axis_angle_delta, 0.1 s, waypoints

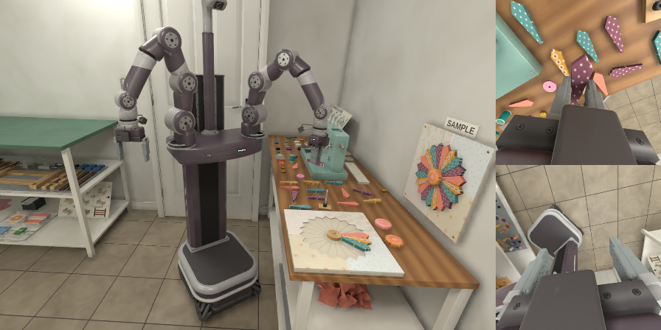R 93 -393 197, 1 0 -100, -56 -83 0, 94. L 350 350 149, -1 0 -100, 29 -96 0, 24. Base. Camera 1147 -505 576, -79 48 -38, 51 86 3

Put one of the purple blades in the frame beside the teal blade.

right position: 0.0 0.0 0.0; rotation: 0.19 0.97 0.14 0.1
left position: 0.0 0.0 0.0; rotation: 0.91 0.41 -0.07 0.1; gripper: 1.9
base: 7.1 -5.4 -4.9
